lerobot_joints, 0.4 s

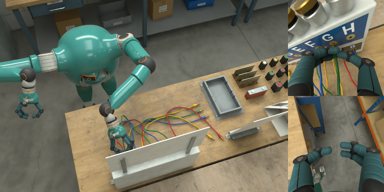R joints 163 111 -96 137 -87 105 -25, 396 -369 1099, 49 -30 -82, -27 -95 18, 18, tips 0 -18 129, 12 17 131, -12 17 130. L joints 142 41 -100 79 -110 70 -37, 713 36 1067, 77 12 -63, -20 -89 -41, 1, tips 0 11 130, 12 0 127, -12 -14 132. Torso joints 385. Base. Camera 1156 -19 2390, -47 16 -87, 31 95 0
{"right_j1.pos": 162.8, "right_j2.pos": 110.8, "right_j3.pos": -95.8, "right_j4.pos": 137.0, "right_j5.pos": -87.1, "right_j6.pos": 104.8, "right_j7.pos": -24.9, "right_grip.pos": 14, "right_thumb_x.pos": 0.0, "right_thumb_y.pos": -18.2, "right_thumb_z.pos": 129.4, "right_index_x.pos": 11.5, "right_index_y.pos": 16.8, "right_index_z.pos": 130.7, "right_middle_x.pos": -11.5, "right_middle_y.pos": 17.4, "right_middle_z.pos": 130.5, "left_j1.pos": 142.0, "left_j2.pos": 40.5, "left_j3.pos": -100.4, "left_j4.pos": 79.2, "left_j5.pos": -110.3, "left_j6.pos": 70.0, "left_j7.pos": -37.5, "left_grip.pos": 0, "left_thumb_x.pos": 0.0, "left_thumb_y.pos": 10.6, "left_thumb_z.pos": 130.0, "left_index_x.pos": 11.5, "left_index_y.pos": 0.3, "left_index_z.pos": 127.3, "left_middle_x.pos": -11.5, "left_middle_y.pos": -14.4, "left_middle_z.pos": 131.9, "t1.pos": 384.8, "forward.pos": 0.0, "left.pos": 0.0, "turn_left.pos": 0.0}

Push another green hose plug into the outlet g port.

{"right_j1.pos": 162.8, "right_j2.pos": 110.8, "right_j3.pos": -95.9, "right_j4.pos": 136.9, "right_j5.pos": -87.2, "right_j6.pos": 104.7, "right_j7.pos": -25.0, "right_grip.pos": 15, "right_thumb_x.pos": 0.0, "right_thumb_y.pos": -18.3, "right_thumb_z.pos": 129.6, "right_index_x.pos": 11.5, "right_index_y.pos": 16.8, "right_index_z.pos": 130.3, "right_middle_x.pos": -11.5, "right_middle_y.pos": 17.2, "right_middle_z.pos": 130.3, "left_j1.pos": 141.8, "left_j2.pos": 40.2, "left_j3.pos": -100.3, "left_j4.pos": 78.1, "left_j5.pos": -110.3, "left_j6.pos": 69.6, "left_j7.pos": -38.1, "left_grip.pos": 0, "left_thumb_x.pos": 0.0, "left_thumb_y.pos": -3.7, "left_thumb_z.pos": 120.1, "left_index_x.pos": 11.5, "left_index_y.pos": 5.7, "left_index_z.pos": 123.6, "left_middle_x.pos": -11.5, "left_middle_y.pos": 4.7, "left_middle_z.pos": 120.1, "t1.pos": 384.8, "forward.pos": 0.0, "left.pos": 0.0, "turn_left.pos": 0.0}
